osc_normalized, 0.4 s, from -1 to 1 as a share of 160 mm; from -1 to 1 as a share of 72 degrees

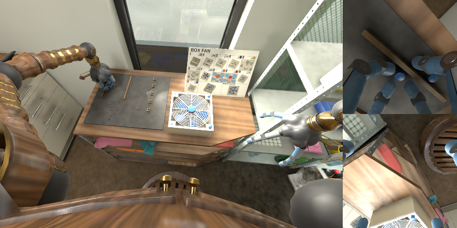R 366 -419 213, 9 15 -99, -25 96 12, 195, tips 0 -110 179, 109 0 179, 0 109 179, -109 0 179. L 739 527 32, 0 0 -100, 3 100 0, 47, tips 0 42 179, 25 0 178, 0 -24 179, -25 0 178. Base. Head 6 60. Camera 102 7 820, 49 5 -87, 10 -100 0

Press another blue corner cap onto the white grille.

[0.000, 0.000, 0.000, 0.000, 0.000, 0.000, -1.00, 0.000, 0.000, 0.000, 0.000, 0.000, 0.000, 0.000, 0.000, 0.000, 0.000, 0.000, 0.000, -0.003, -0.001, -0.028, 0.000, 0.000, 0.000, 0.52, 0.000, 0.000, 0.000, 0.000, 0.000, 0.000, 0.000, 0.000, 0.000, 0.000, 0.000, 0.000, 0.000, 0.000, 0.000, 0.000, 0.000]
